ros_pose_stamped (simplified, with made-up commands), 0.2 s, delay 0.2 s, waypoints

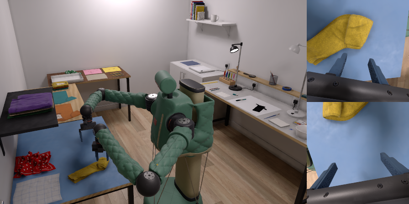R 630 -158 105, 2 31 -95, 100 -9 -1, 110. L 604 113 101, 1 0 -100, -93 38 -1, 54. Base. Camera 839 1438 1065, -38 -84 -40, -91 41 0
right_pose: {position: {x: 0.6300, y: -0.1576, z: 0.1053}, orientation: {x: -0.728, y: -0.667, z: -0.113, w: 0.109}}
right_gripper: {position: 0.1100}
left_pose: {position: {x: 0.6036, y: 0.1132, z: 0.1007}, orientation: {x: -0.557, y: 0.830, z: -0.003, w: 0.004}}
left_gripper: {position: 0.0541}
base: {forward: 0.0000, left: 0.0000, turn_left: 0.000}

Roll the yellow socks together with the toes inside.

right_pose: {position: {x: 0.6306, y: -0.1577, z: 0.1045}, orientation: {x: -0.729, y: -0.667, z: -0.112, w: 0.110}}
left_pose: {position: {x: 0.5784, y: 0.0719, z: 0.0867}, orientation: {x: -0.530, y: 0.848, z: -0.014, w: 0.007}}
base: {forward: 0.0000, left: 0.0008, turn_left: -0.001}
